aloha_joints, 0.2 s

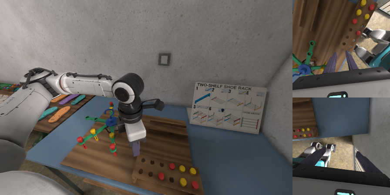R joints 123 73 -86 122 -61 114 -125, 310 -320 320, 0 0 -100, 0 -100 0, 128. L joints 96 50 -84 132 100 -96 39, 319 174 181, 0 1 -100, -69 -72 -1, 36. Torso joints 362. Base. Camera 150 39 551, 75 37 -55, 44 -90 0
[1.673, 0.869, -1.472, 2.306, 1.742, -1.669, 0.687, 0.28, 2.146, 1.273, -1.501, 2.122, -1.071, 1.992, -2.177, 1.00, 0.362, 0.000, 0.000, 0.000]

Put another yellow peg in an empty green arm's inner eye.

[1.660, 0.624, -1.485, 2.168, 1.713, -1.645, 0.865, 0.28, 2.146, 1.275, -1.501, 2.122, -1.070, 1.991, -2.178, 1.00, 0.362, 0.000, 0.000, 0.000]
